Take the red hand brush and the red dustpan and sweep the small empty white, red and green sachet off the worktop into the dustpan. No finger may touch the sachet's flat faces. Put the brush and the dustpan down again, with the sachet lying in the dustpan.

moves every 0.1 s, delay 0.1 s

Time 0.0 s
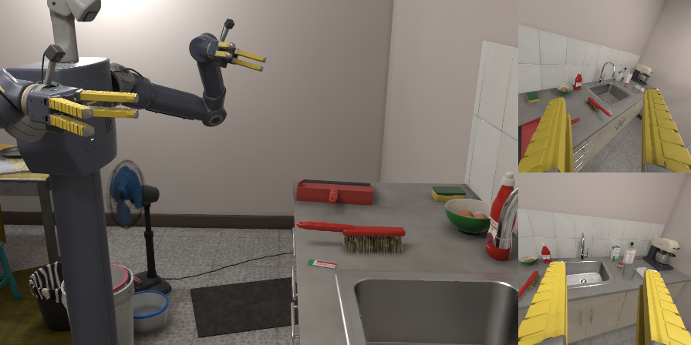C518 R439544477594507467466500406110e301514491 L494539662565507424431463438110e454602762

hold
R504502502500499499500 L503502498500499502500
R510505504500498499500 L507506495501498506500
R522511509499497497500 L516513489502496513500
R535518516499495496500 L526521484502494519500
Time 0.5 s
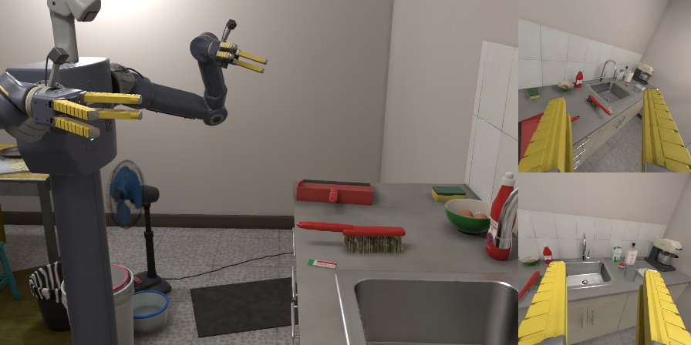C518 R442545478595506468468500405110e303516489 L496541661566511425434460436110e456601761

R545525522498493495500 L534528480502491524500
R550529526498492495497 L537533478503489526497
R551531529498492496500 L537536478504487525500
R551534529498493497493 L536538478504486524493
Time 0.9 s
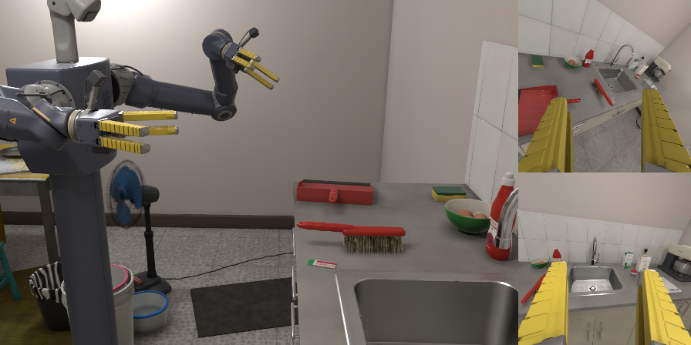C518 R460556487597499477477500403107e321532473 L509553653567536435460444428107e466594753

R549534531498494499500 L535539479503485523500
R548534532498494501493 L533539480503485522493e519480476
R547535534498495503500e560585494 L533539480503484520500e517470482
R546535535498496504492 L532538483504483519492e515465484
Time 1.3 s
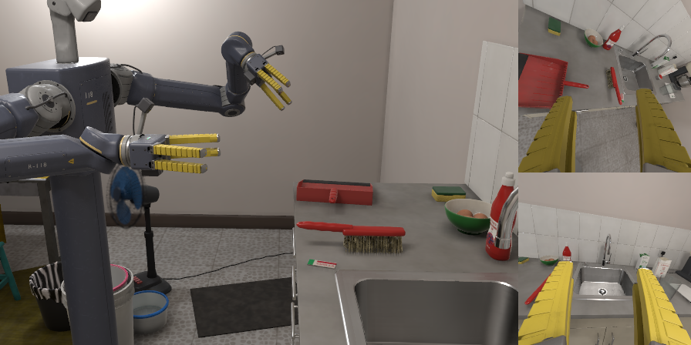C518 R481570500599498486486497401094e347563462 L524569644563560451495440420095e475588741

R546534537499496506500 L530539483504483518500e515466480
R546536537499497508492 L530539484504483517492e515468477
R544535538499497510500 L528538485504483516500e515473472
R542535540500498512493 L527538486504482515493e514478467
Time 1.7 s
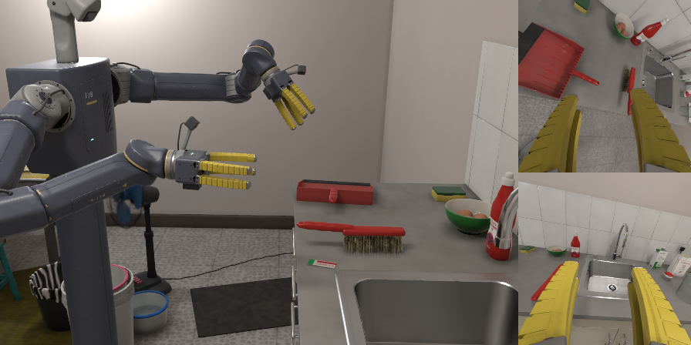C518 R500584515599507490491494401081e372591465 L536585637555577469529447420081e481574733

R542535540500498514500 L526539486505481515500e514479463
R541535541501499516492 L525538488506481514492e513483459
R540535541501500518500 L523537489506480513500e512487455
R539536543502500520493 L523538490507479512493e510489451
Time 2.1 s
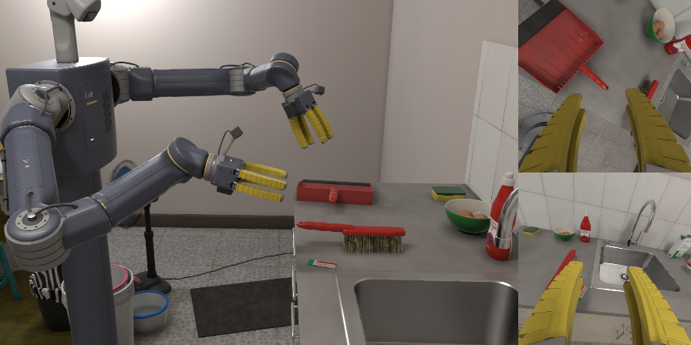C518 R517599531596527492494493400068e397603476 L547601632543589489559463428068e487566718

R537536544502500523500 L521537491508478512500e509493446
R536535544503500525500 L519537492509477511500e506494441
R534533543504501527500 L517535495510476510500e503496437
R530531540504501528500 L514532498511475509500
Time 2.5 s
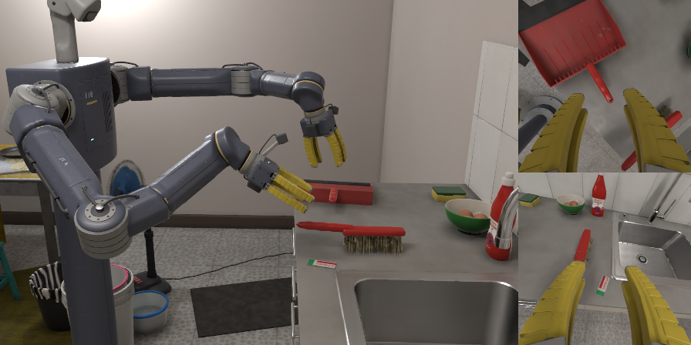C518 R533614550582557493496494400062e423605492 L556616628527596511584482448063e491562696

R524526535504501527500 L509528500511477508500
R518521529505501525500 L506523501510480506500
R511515520504501519500 L503516502508486504500
R506509513503501513500 L501510502506491502500
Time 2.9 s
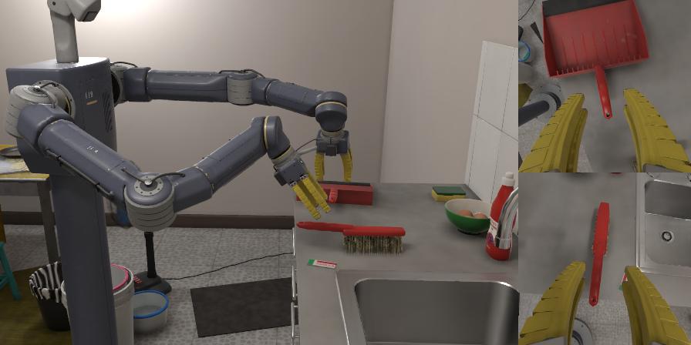C518 R542624563556583497496499400062e444598510 L559626629510594531597498475063e489564670

R503505506501501507500 L500506501503495501500
R501501502
hold
hold
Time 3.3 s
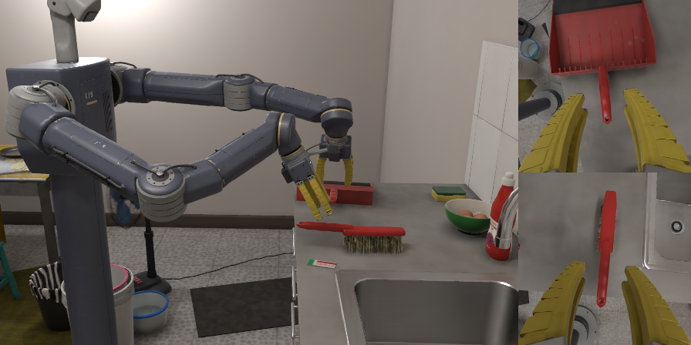C518 R543626566548587497495499400062e449595515 L559628629506593535598500481063e487566660

R501502500501500500495 L500501501501500500495
R505509500 L500509503
R509518499500500500483 L500519506500500500483
R514527499 L501530511
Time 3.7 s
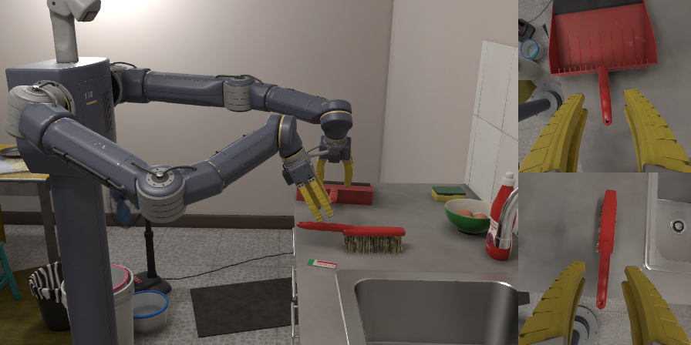C518 R544628565548588498495500400061e449596516 L559630630506593536598500481063e487567660

R516531499500500500485 L501533513500500500479
R513526500 L501527509
R509516500500500499500 L501518506
R504507500
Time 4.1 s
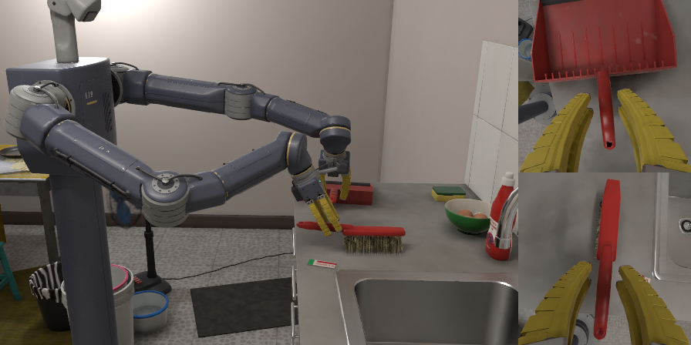C518 R550639565548588498495500400043e450601520 L560642634506593536598501481043e488574663

L500503501
hold
R500500500500500500460 L500500500500500500460
R500500500500500500460 L500500500500500500460
R500500500500500500460 L500500500500500500460
hold
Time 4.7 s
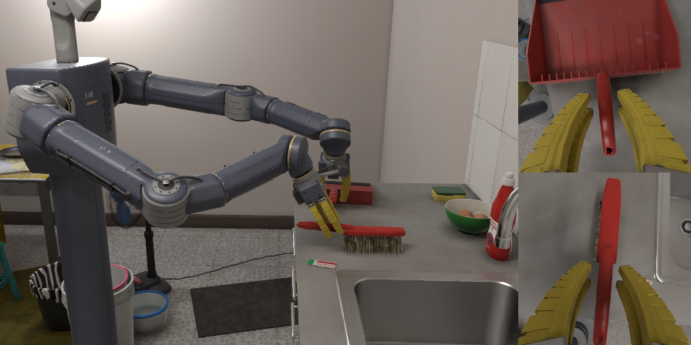C518 R551640565548587498495500400043e450602521 L560644635506593536598500481043e487575664

hold
R500500500500500500463 L500500500500500500467
hold
hold
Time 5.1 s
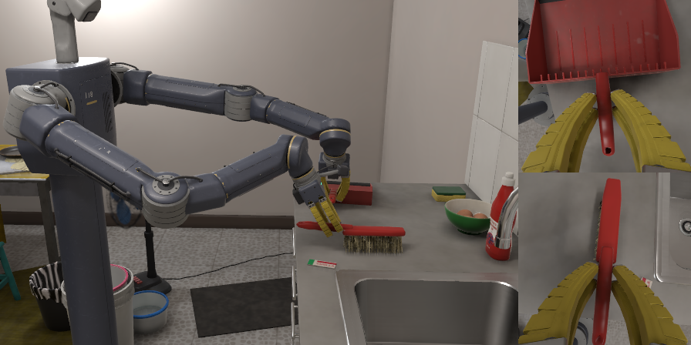C518 R551640565549587498495500400021e450602521 L560643635506593536598500481021e487575664

hold
hold
hold
hold
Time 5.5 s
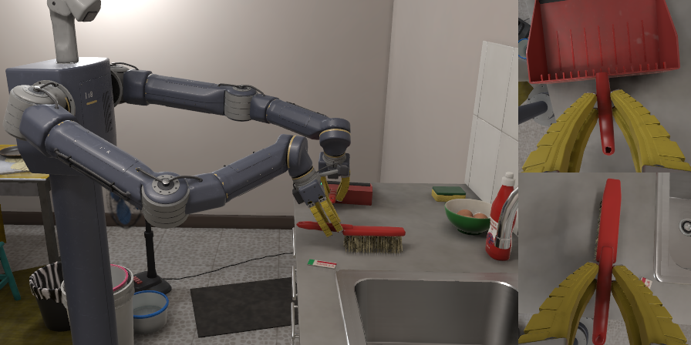C518 R551640565549587498495500400019e450602521 L560643635507593536598500481020e488575664

R500498500 L500500500500503500500
R500495500 L499500500499507500500
R501490500 L500498501499514500500
R501486500 L500496501498520501500
R500486500 L499493501497523501500
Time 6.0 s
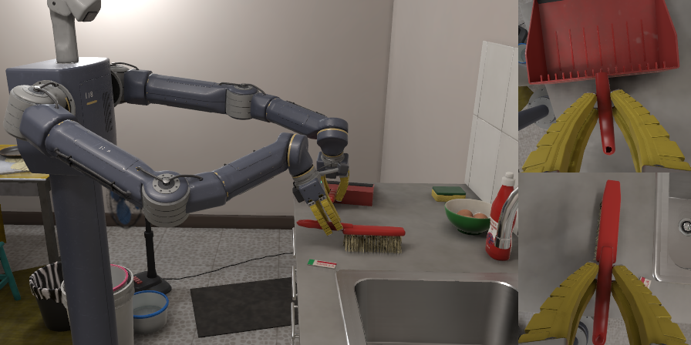C518 R551638565548588498495500400019e450601521 L560643635510593534596500472020e489575669

R498488499 L499492501497524502500
R496490498 L499491501497524502500
R494492497500501499500 L499490500497524502500
R491493496 L499490501497524503500
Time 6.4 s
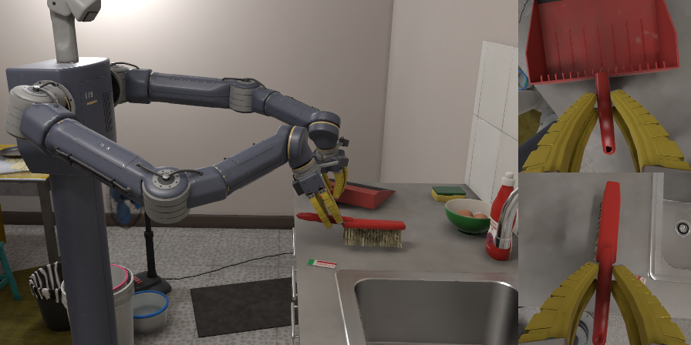C518 R550634565548588498495500400019e451598520 L559640635518595526581500441020e491572682

R489494496500502499500 L499491501497524503500
R487496495 L499492500498524503500
R486497495500502500500 L499492501498524502500
R485497493500502500500 L499493501499524502500
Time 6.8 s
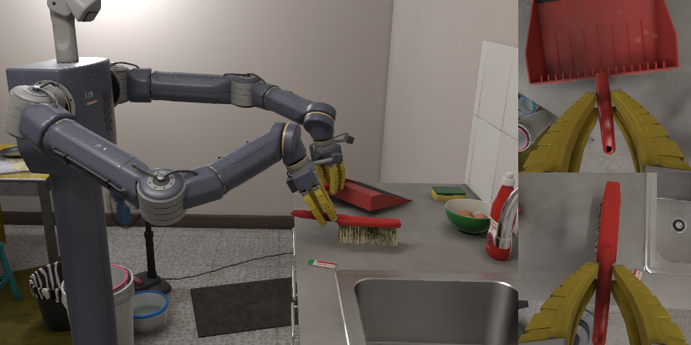C518 R546631563549587497493500400019e448598516 L559637635522597515556500417020e491569692

R485497493500502500500 L498494501499524502500
R483498492500502500500 L498495501499524502500
R482498492500502499500 L499496501500524501500
R482498492500503499500 L499497501500524500500
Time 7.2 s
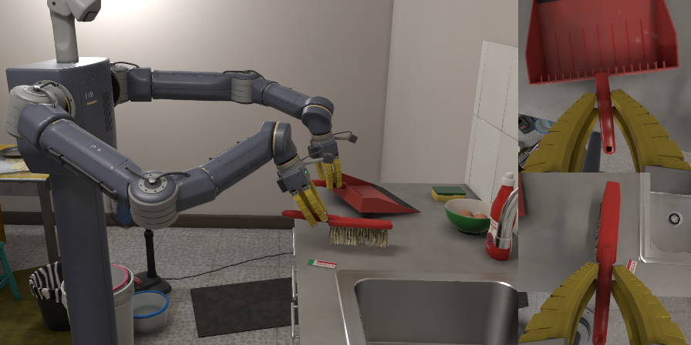C518 R539630560548588495490500401019e445598511 L558635636522597505524500403020e491568698

R481498492 L498498500500524500500
R481498492500503500500 L499499501500524500500e498504512
R480499492 L499500501500524500500
R480500491500503500500 L498500501500524499500
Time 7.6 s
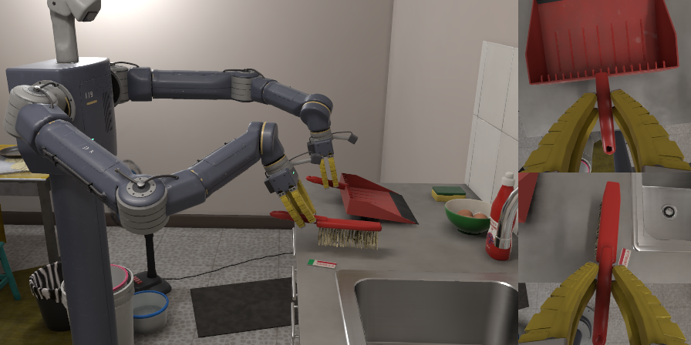C518 R531630557548587494486500401019e440598505 L558634636522598498489500401020e490568703

R480500491500503500500 L498499501500524499500
R480499491500503500500 L499499501499524499500
R480499491500502500500e488502488 L499499501499524500500
R480500491499503500500 L498500501500524500500
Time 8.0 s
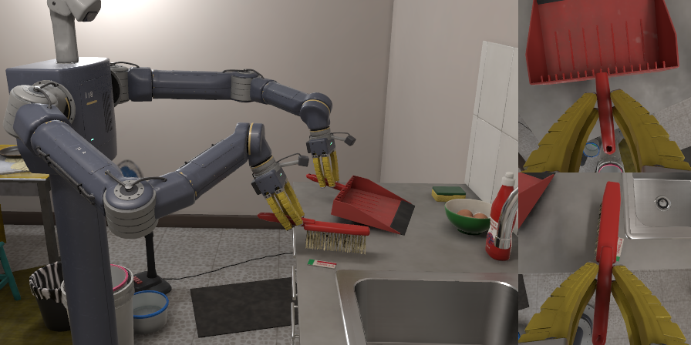C518 R523630553548587492482500402019e435598499 L557634636520598490456500410020e489569707

R480501491 L498499501500524499500
R480501492500503499500 L499500501500524499500
R481500492500503499500 L499499502500524500500
R482501492500503500500 L498499501500524500500
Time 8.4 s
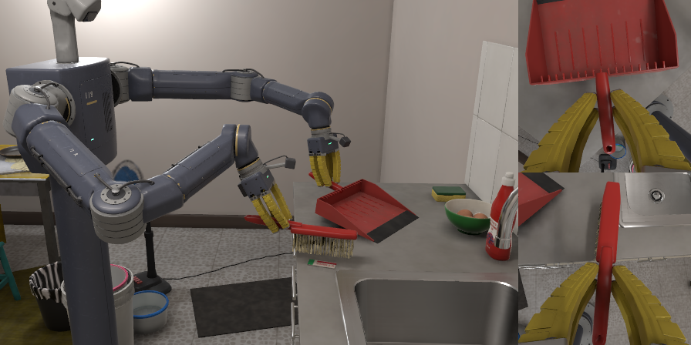C518 R515630550548587490478500402019e430598494 L557634637516597484428500431020e489568709

R482501492500502500500 L498499501500525500500
R482502492500502500500 L498499501500525500500
R484502493500502500500 L498499501501524501500
R486503494500502500500 L498500501502524501500
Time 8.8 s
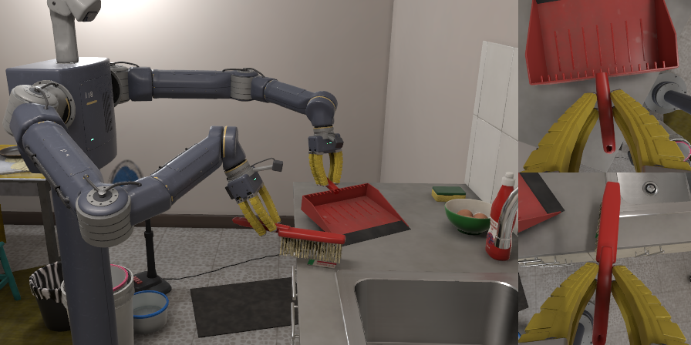C518 R507631546547587488475500403019e425597489 L556634637509598480408500461020e489568709

R488503494 L498500501502524500500
R490504495500501499500 L498500501502522500500
R493504497 L499499501502519500500
R497503499499501500500 L499499501501513500500
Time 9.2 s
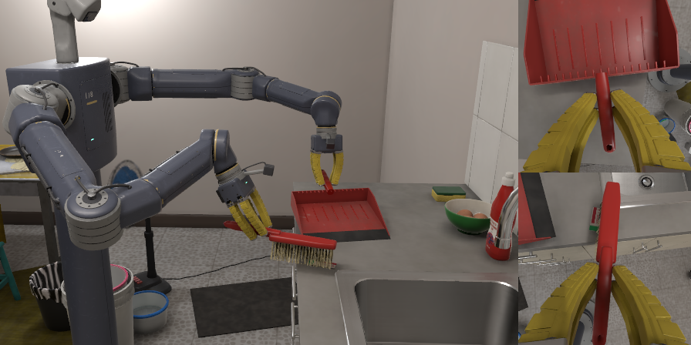C518 R502633544547587487473500404019e421598486 L555634638501598482400500493020e490566705

R499502500 L500500501501508500500
L500500501500504500500
R499500500500500499500 L500499499500502500500
hold
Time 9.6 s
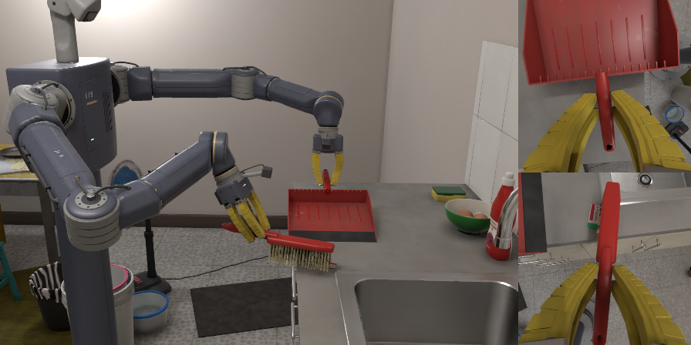C518 R501634544546588486472500404019e420598486 L555634638499599483400500507020e490565703

hold
R500507500
R500515500
R500516500
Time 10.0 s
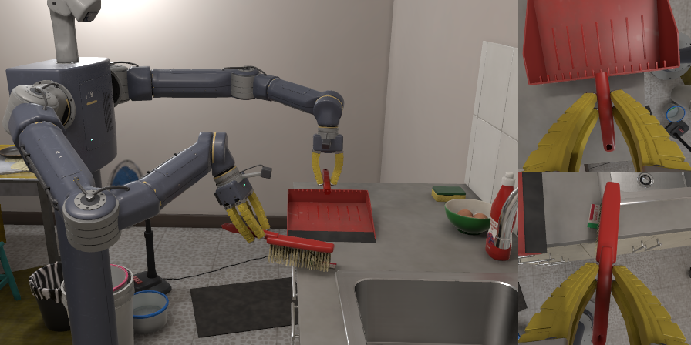C518 R501635544546587486472500404019e420599486 L555634638499599483400500507020e490565703

R501510501
R502504507
R504501515
R510500525
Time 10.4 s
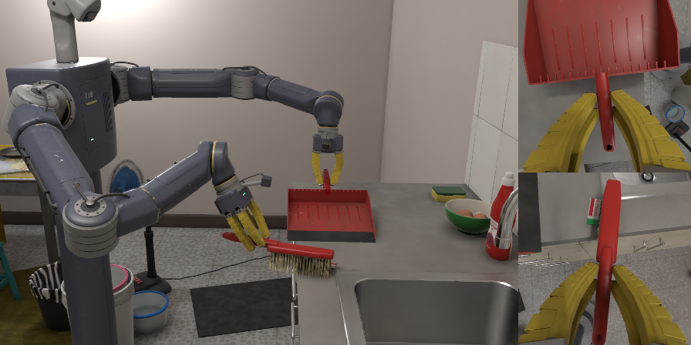C518 R502640544547587486472500404019e419602487 L555634638499599483400500507020e490565703

R516500531500499500500
R523500529500496500500e525507525
R527500522500492500500
R527500514501489500500
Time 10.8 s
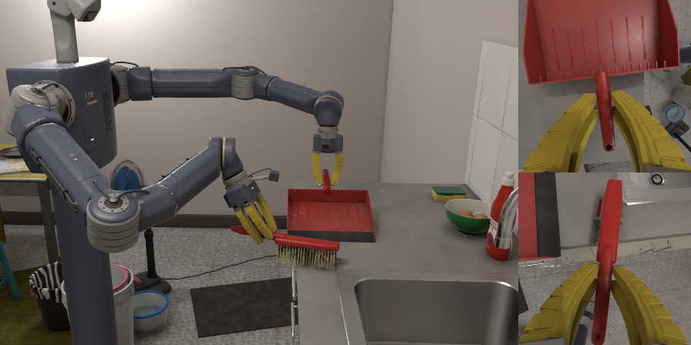C518 R508640555547587487474499403019e429603495 L555634638499599483400500507020e490565703

R524500513501488499500
R519500522500490499500
R513500536500492500500
R508499547
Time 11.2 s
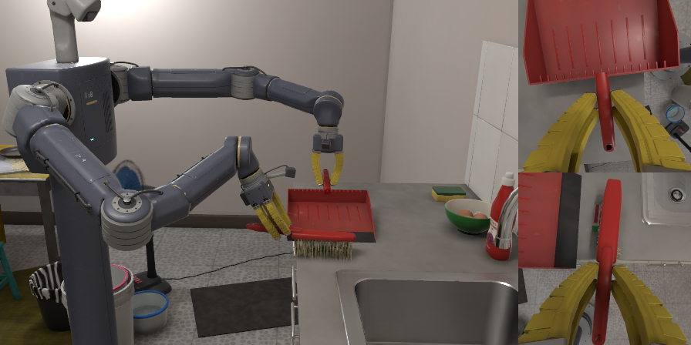C518 R518640562549587495489500401019e434605502 L555634638499599483400500507020e490565703

R505497550500498500500
R504494552e526501537
R504491550
R503492544
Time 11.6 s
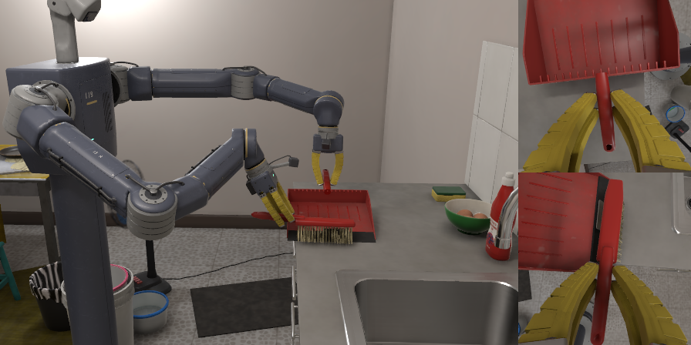C518 R521639582549587496492499400019e444605515 L555634638499599483400500507020e490565703

R502493534
R501483519
R501473506
R500477500
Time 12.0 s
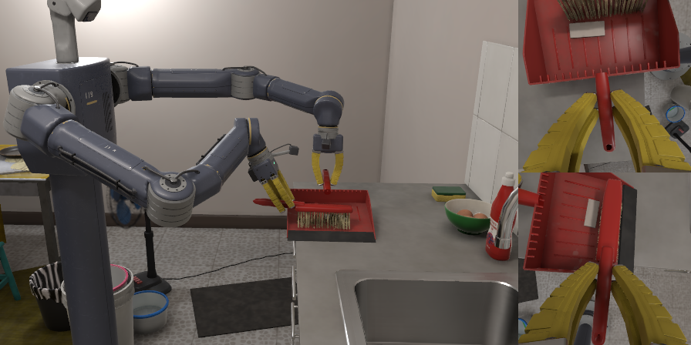C518 R521634597548587496493499400019e452602525 L555634638499599483400500507020e490565703

R500490499
hold
hold
R506497492 L501500500499500500500
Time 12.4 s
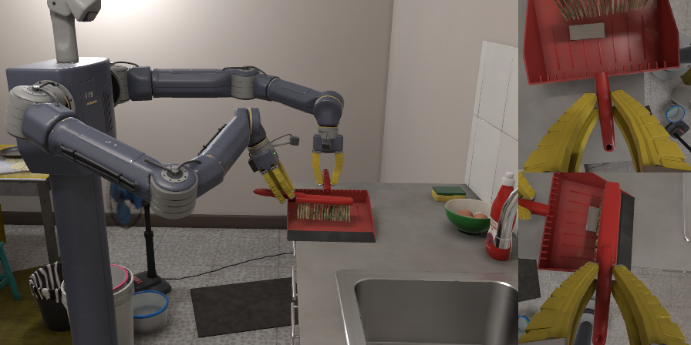C518 R522629597548588496493500400019e453598525 L555634638499599483400500507020e490565703

R514496483 L502500500498500500500
R523497471 L505499500497500501500
R529498464e493504490 L508499499497500501500
R532500459 L509499499497500500500
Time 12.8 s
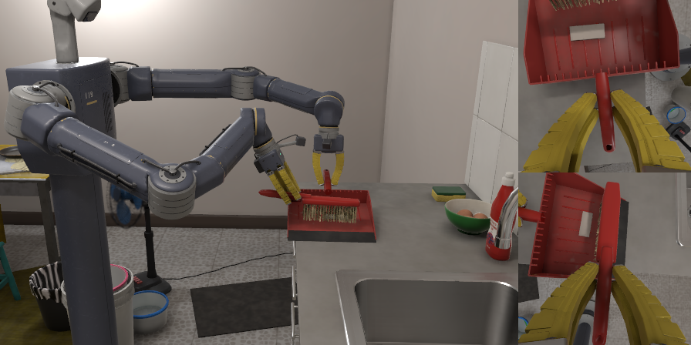C518 R527628590548588497493500400019e452597523 L556634638498598481400500508020e490566703

R533501458 L509500499497500500500
R533502459 L509502501496500500500
R533504460 L509508501495499500500
R532510460 L509517503492499500500
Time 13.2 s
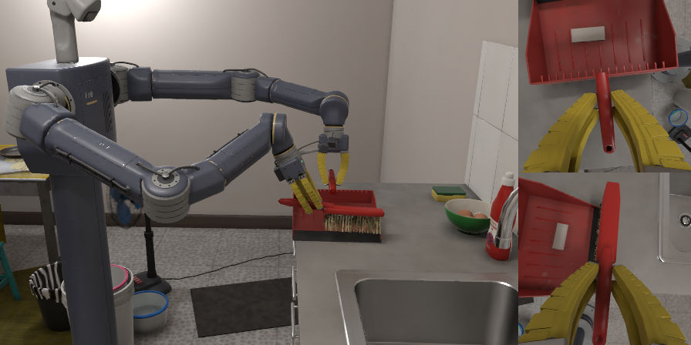C518 R540629574548588497493500400019e450598519 L560634638498597477400500508020e490567700

R528515464 L509523506489500501500
R518520477 L506521506490500501500
R507522491 L502512503494500500500
R501518499 L500503500
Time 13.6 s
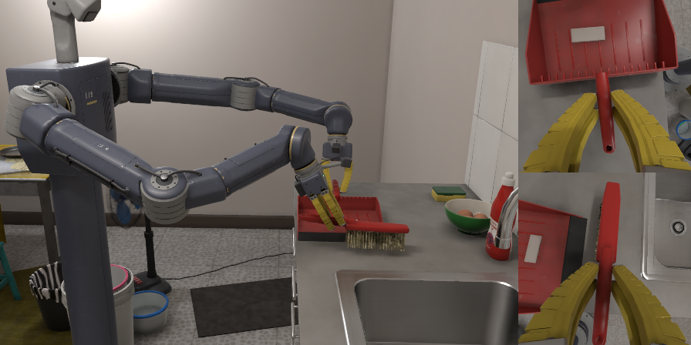C518 R552634560548588497493500400019e450599519 L563643639497594466400499508020e490576701

R500511500 L499502500499500500500
R500505500
hold
hold
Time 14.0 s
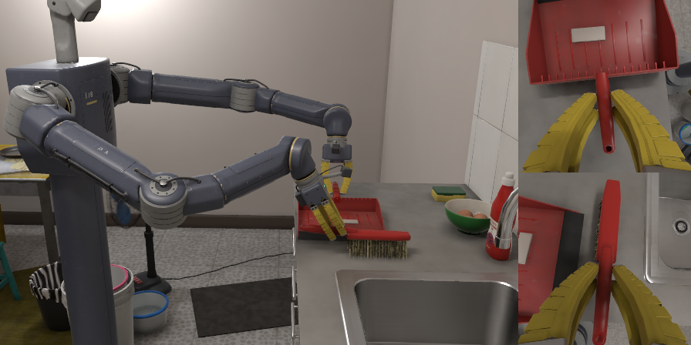C518 R552640559549587496493500400019e449602520 L563643639497593463400500508020e490577702

R500501500500500501525 L500502500500500500524
hold
hold
hold
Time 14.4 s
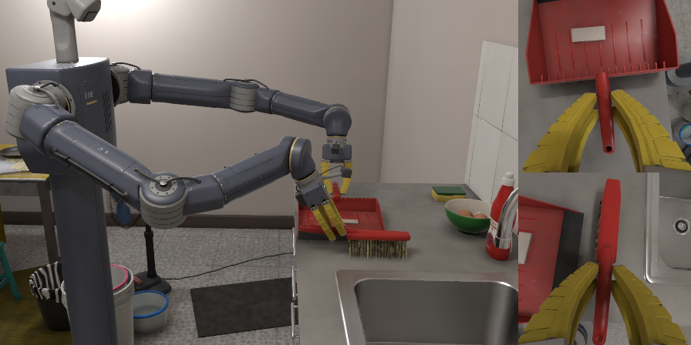C518 R552640559549587496493500400019e449602520 L563643639498593463400500508020e490577702

hold
hold
R499499500500500500505 L500498501500500500504
R496494500 L500493503
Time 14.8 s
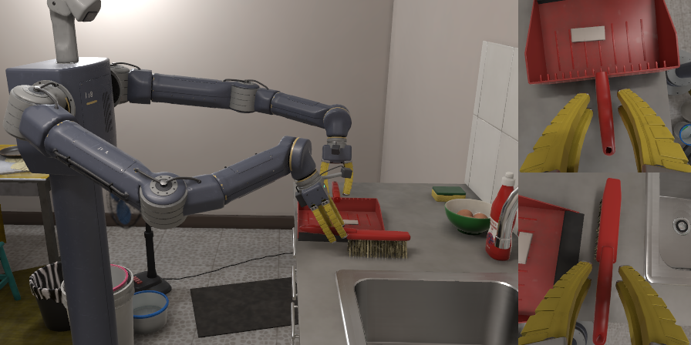C518 R552640559548587496493500400042e449602520 L563644639497593463400500508044e489577702

R493486501500500500513 L500485506500500500514
R487473501 L501472510
R482463502500500500517 L501461513500500500517
R480457501 L501454515
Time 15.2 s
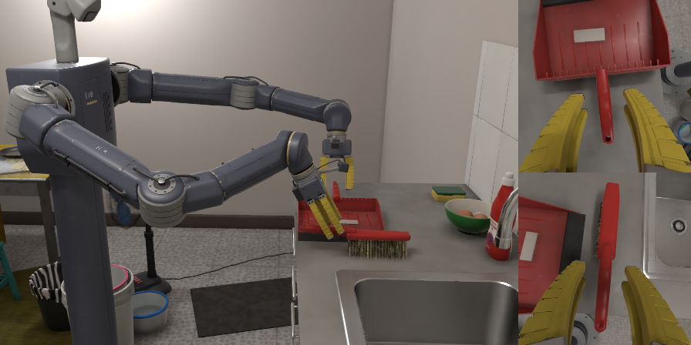C518 R549634560548587496493500400062e448600517 L563638642497593463400500508064e490573705

R481458501500500500508 L501456514500500501508
R486467501 L501466511
R491478501 L500478507
R496490501 L500490503
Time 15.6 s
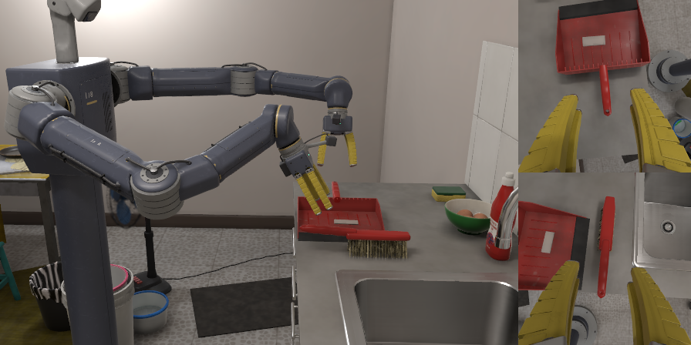C518 R541618560549587496493500400080e447592511 L564620647497593463400500507081e489563709

hold
hold
hold
hold
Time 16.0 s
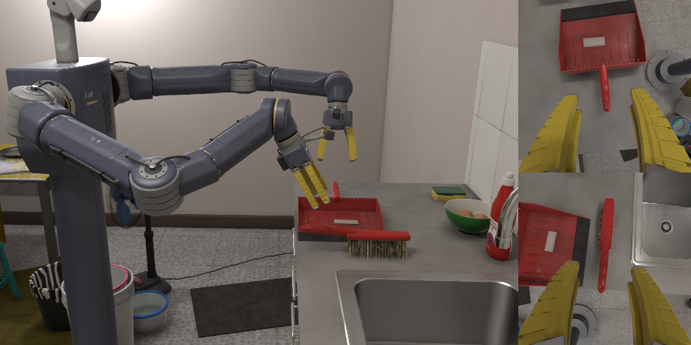C518 R540615560549587496493500400080e448590511 L564618648497593463400500507081e489561710

hold
hold
hold
hold
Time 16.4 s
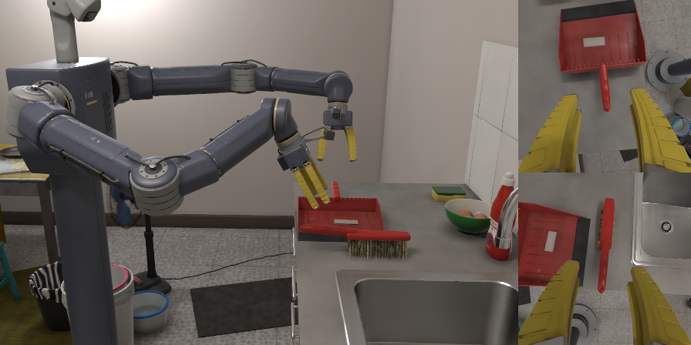C518 R540615560549587496493500400080e448590511 L564618648497593463400500507081e489561710

hold
hold
hold
hold
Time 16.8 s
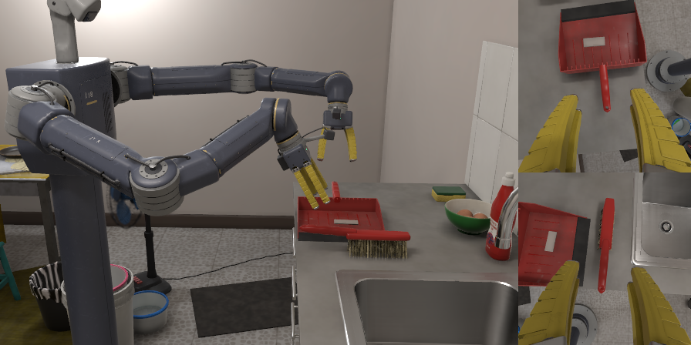C518 R540615560549587496493500400080e448590511 L564618648497593463400500507081e489561710

done
